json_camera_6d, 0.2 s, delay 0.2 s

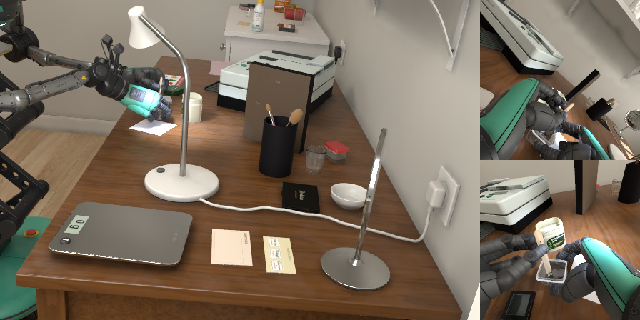R -235 -136 1510, 16 38 91, 95 18 -25, 32, tips 15 21 124, 24 67 125, 7 68 125, -10 43 56, -22 42 51. L -228 -209 1499, 52 49 -70, -85 22 -48, 0, tips 15 -42 124, 23 -55 126, 6 -52 124, -11 -43 56, -22 -42 51. Base. Camera 529, 9 -91 -41
{"right": {"position": [-0.235, -0.136, 1.510], "rotation": [0.261, -0.905, 0.336, 0.951, 0.182, -0.249], "gripper": 0.032, "thumb": [0.015, 0.021, 0.124], "index": [0.024, 0.067, 0.125], "middle": [0.007, 0.068, 0.125], "ring": [-0.010, 0.043, 0.056], "little": [-0.022, 0.042, 0.051]}, "left": {"position": [-0.228, -0.209, 1.499], "rotation": [0.084, -0.842, -0.534, -0.850, 0.219, -0.479], "gripper": 0.000, "thumb": [0.015, -0.042, 0.124], "index": [0.023, -0.055, 0.126], "middle": [0.006, -0.052, 0.124], "ring": [-0.011, -0.043, 0.056], "little": [-0.022, -0.042, 0.051]}, "base": [0.000, 0.000, 0.000]}

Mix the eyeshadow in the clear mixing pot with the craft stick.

{"right": {"position": [-0.235, -0.136, 1.510], "rotation": [0.260, -0.905, 0.336, 0.951, 0.181, -0.249], "gripper": 0.017, "thumb": [0.016, 0.042, 0.119], "index": [0.023, 0.058, 0.123], "middle": [0.006, 0.059, 0.121], "ring": [-0.010, 0.042, 0.056], "little": [-0.021, 0.042, 0.051]}, "left": {"position": [-0.230, -0.210, 1.494], "rotation": [0.119, -0.871, -0.477, -0.845, 0.163, -0.509], "gripper": 0.000, "thumb": [0.014, -0.058, 0.117], "index": [0.022, -0.046, 0.122], "middle": [0.006, -0.046, 0.121], "ring": [-0.011, -0.043, 0.056], "little": [-0.022, -0.042, 0.051]}, "base": [0.000, 0.000, 0.000]}
